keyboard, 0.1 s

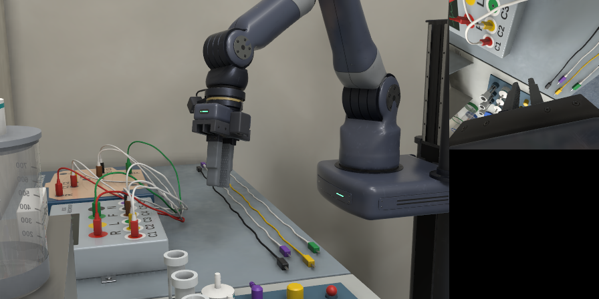R -14 234 906, -9 95 -29, 54 30 79, 21. Base. Camera 1237, 0 20 98, 100 2 0

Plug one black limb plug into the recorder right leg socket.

> d13 f7 w4 k3 e4 l4
